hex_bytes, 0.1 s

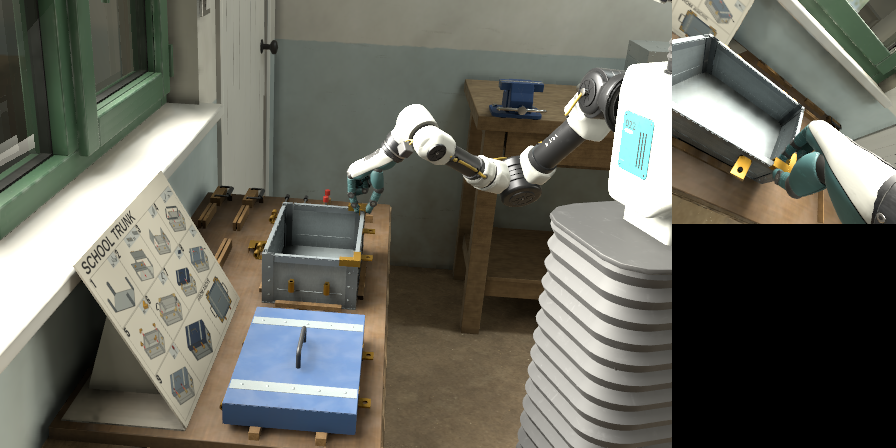R 87 624 1617, 0 100 1, -99 0 13, 3, tips 15 34 124, 16 58 126, 7 45 63, -10 43 56, -22 42 51. Base. Camera 765, 2 38 92, 100 -4 0

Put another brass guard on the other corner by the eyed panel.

8017FB822800800800FFF800800800800800800800800800800800800800800800800800800
